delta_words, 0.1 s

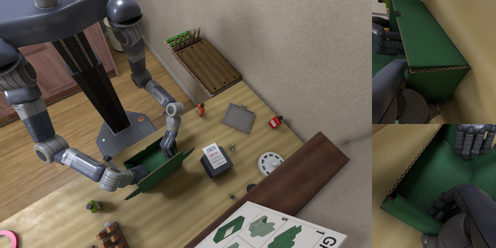R -164 923 137, -14 97 -19, 78 22 58, 31, tips 15 24 125, 21 69 126, 4 69 125, -13 70 122, -28 71 110. L 4 930 269, 44 78 -44, 76 -5 65, 5, tips 12 -38 123, 21 -58 125, 4 -59 125, -12 -59 121, -29 -57 110. Base. Camera 953, 7 90 42, 100 -7 0

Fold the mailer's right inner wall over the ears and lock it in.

R down 1 near 1 tipaway 0 close 3t501505499i499497498m499499500r500498500l500498500 L down 7 tipaway 0 close 5t503488496i500505498m500503499r500501500l501501499 B500500500
